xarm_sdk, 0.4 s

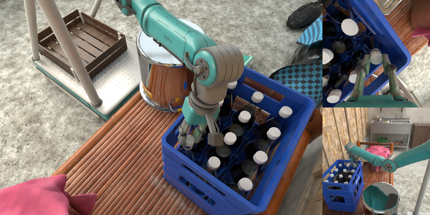R 992 -350 335, 0 -26 -97, -63 -75 20, 29. Camera 1089 -578 867, -34 41 -85, 79 62 -2
arm.set_servo_cartesian([992.1, -349.9, 335.0, 168.2, -9.3, -38.4])
arm.set_gripper_position(259)

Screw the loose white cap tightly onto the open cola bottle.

arm.set_servo_cartesian([992.1, -358.7, 334.4, 172.0, -6.1, -39.0])
arm.set_gripper_position(217)
